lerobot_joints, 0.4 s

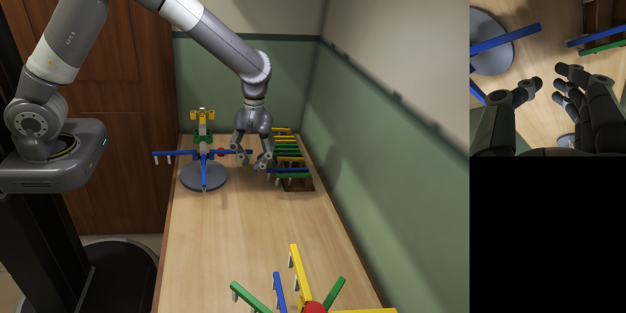R joints -12 30 -9 98 -16 59 5, 631 26 147, 4 -7 -100, 95 -29 6, 19, tips 0 -22 175, 30 20 178, 0 20 178, -30 20 178. Torso joints 725. Base. Camera 514 -698 675, 7 81 -58, 100 -6 4
{"j1.pos": -11.5, "j2.pos": 29.6, "j3.pos": -8.9, "j4.pos": 97.9, "j5.pos": -15.6, "j6.pos": 59.2, "j7.pos": 4.9, "grip.pos": 12, "thumb_x.pos": 0.0, "thumb_y.pos": -21.6, "thumb_z.pos": 175.4, "index_x.pos": 30.3, "index_y.pos": 20.3, "index_z.pos": 178.0, "middle_x.pos": 0.0, "middle_y.pos": 20.3, "middle_z.pos": 178.4, "ring_x.pos": -30.3, "ring_y.pos": 19.8, "ring_z.pos": 178.0, "t1.pos": 724.8, "forward.pos": 0.0, "left.pos": 0.0, "turn_left.pos": 0.0}

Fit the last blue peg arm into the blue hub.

{"j1.pos": -3.5, "j2.pos": 33.4, "j3.pos": 2.1, "j4.pos": 92.6, "j5.pos": -19.5, "j6.pos": 57.7, "j7.pos": -33.3, "grip.pos": 12, "thumb_x.pos": 0.0, "thumb_y.pos": -20.9, "thumb_z.pos": 175.3, "index_x.pos": 30.3, "index_y.pos": 20.3, "index_z.pos": 177.9, "middle_x.pos": 0.0, "middle_y.pos": 20.4, "middle_z.pos": 178.3, "ring_x.pos": -30.3, "ring_y.pos": 19.3, "ring_z.pos": 177.9, "t1.pos": 724.8, "forward.pos": -0.1, "left.pos": 0.0, "turn_left.pos": 0.0}
